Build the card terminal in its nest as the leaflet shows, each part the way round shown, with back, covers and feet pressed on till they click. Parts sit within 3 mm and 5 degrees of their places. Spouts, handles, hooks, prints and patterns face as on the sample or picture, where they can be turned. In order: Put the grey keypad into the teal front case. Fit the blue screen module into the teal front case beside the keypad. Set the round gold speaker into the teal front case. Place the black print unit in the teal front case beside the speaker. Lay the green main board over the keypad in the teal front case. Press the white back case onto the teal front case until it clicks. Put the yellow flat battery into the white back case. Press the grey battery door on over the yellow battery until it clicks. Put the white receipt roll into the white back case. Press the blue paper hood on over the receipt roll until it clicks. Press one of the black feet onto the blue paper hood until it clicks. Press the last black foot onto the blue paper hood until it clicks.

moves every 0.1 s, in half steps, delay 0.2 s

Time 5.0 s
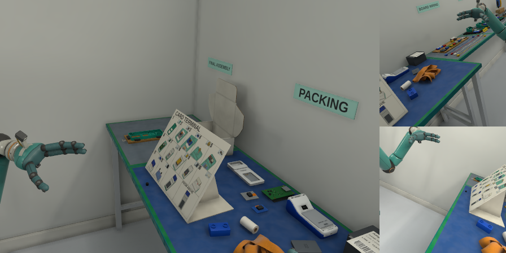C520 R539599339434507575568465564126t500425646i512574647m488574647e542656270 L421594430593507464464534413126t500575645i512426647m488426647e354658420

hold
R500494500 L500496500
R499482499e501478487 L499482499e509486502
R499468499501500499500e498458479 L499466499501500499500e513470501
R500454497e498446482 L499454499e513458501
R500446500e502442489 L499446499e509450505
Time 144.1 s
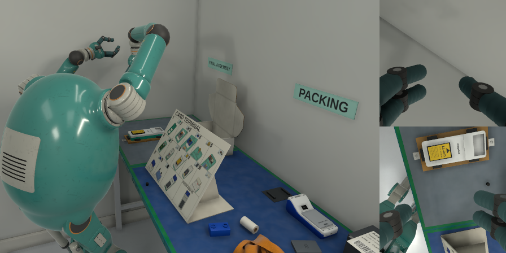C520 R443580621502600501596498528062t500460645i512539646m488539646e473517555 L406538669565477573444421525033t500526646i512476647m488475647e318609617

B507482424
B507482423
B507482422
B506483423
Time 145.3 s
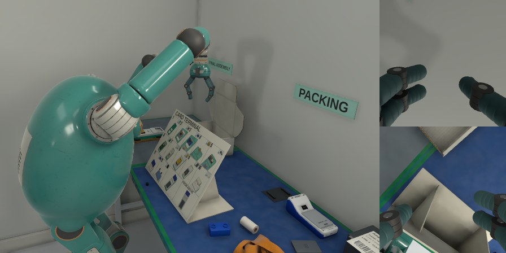C520 R517580566501600500595499469062t500460645i512539646m488539646e504517494 L513538627594477524468421552033t500526646i512476647m488475647e412609634

hold
hold
hold
hold
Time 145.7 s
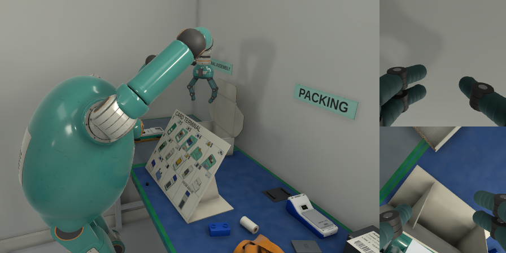C520 R519580563501600500594498466062t500460645i512539646m488539646e504517490 L517538624595477521469421553033t500526646i512476647m488475647e418609633

hold
R510490484500494500500
R519482466500486500500
R533488445500478500500
R541500428500474500500
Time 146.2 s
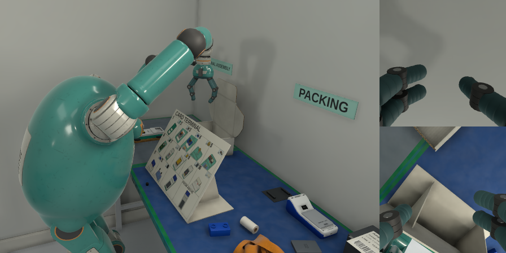C520 R519579562502600499595498468062t500460645i512539646m488539646e505517489 L517538624595477521469421553033t500526646i512476647m488475647e418609633

R551508416499470502500e531498421
R554514411500468500500
R552518410500466500500
R552522410498466499500
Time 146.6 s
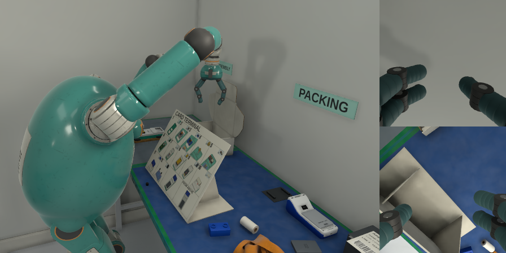C520 R528578548502600500599498486062t500460645i512539646m488539646e511516475 L517538624595477521469421553033t500526646i512476647m488475647e418609633

R554522411498468499500e520518423
R554524411498468501500e516520424
R552524410499468502500e515524427
R552524412500468500500e509524426
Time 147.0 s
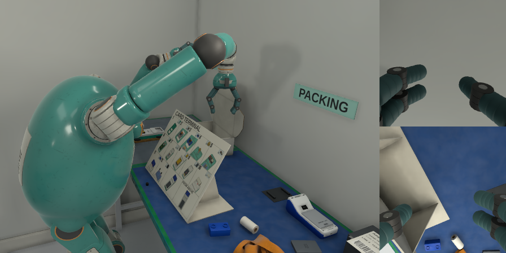C520 R540582528502600501599498511062t500460645i512539646m488539646e517519457 L517538624595477521469421553033t500526646i512476647m488475647e418609633

R552530410498468499500e507528432
R552526412498466499500e503526435
R551528414500466500500e505532441
R554530413500466500500e501532442
